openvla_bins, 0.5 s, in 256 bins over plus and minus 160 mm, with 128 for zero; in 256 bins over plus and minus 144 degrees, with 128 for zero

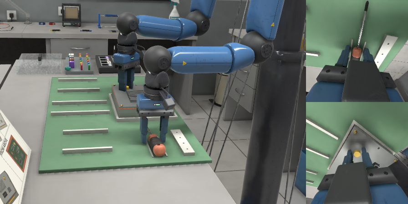R -97 -57 1364, -5 94 34, 55 -26 79, 30. L 1 99 1070, -5 94 34, 98 -2 21, 44. Base. Camera 1342, 5 -94 -34

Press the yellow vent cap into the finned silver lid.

128 119 125 128 128 128 82 128 120 125 128 128 128 121 128 128 128
